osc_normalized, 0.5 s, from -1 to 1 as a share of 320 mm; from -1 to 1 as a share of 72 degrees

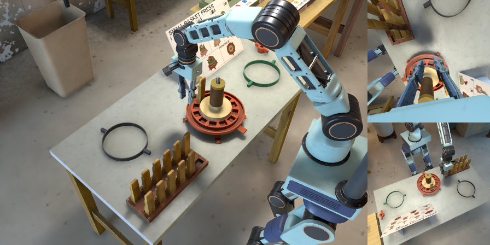R 553 -16 215, 0 -1 -100, 98 -20 1, 30. Base. Camera 77 817 1176, 33 -56 -76, -87 -50 -1

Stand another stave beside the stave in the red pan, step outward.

[-0.173, 0.317, -0.112, 0.003, 0.002, 0.000, 0.56, 0.000, 0.000, 0.000]
